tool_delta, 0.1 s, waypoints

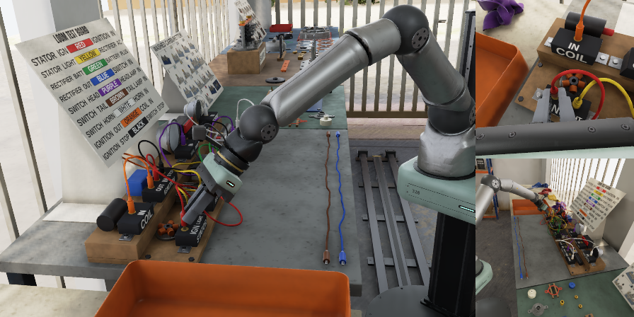R -121 459 826, -65 73 -21, -31 0 95, 10. Base. Camera 527, -2 39 92, 100 5 0

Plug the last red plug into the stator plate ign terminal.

R491501508500498501490 B500500500
